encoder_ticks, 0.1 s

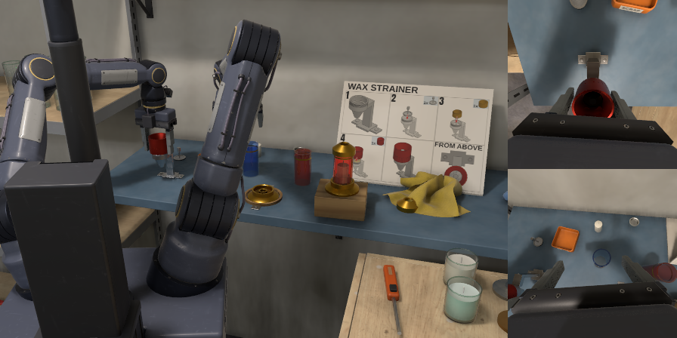R joints -5 14 -2 100 142 -37 30, 553 -267 179, 56 -7 -83, -13 -99 0, 110. L joints -16 52 28 66 -38 82 -156, 527 -26 116, 0 1 -100, -40 -91 -1, 69. Torso joints 516. Base. Camera -870 -295 681, 91 -1 -42, -2 -100 -3
1993,2206,2030,3183,3658,1622,2388,110,1864,2645,2365,2796,1610,2978,272,69,516,0,0,2048

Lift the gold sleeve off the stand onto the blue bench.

1993,2206,2030,3183,3658,1622,2388,110,1867,2642,2367,2801,1611,2973,267,69,516,0,0,2048
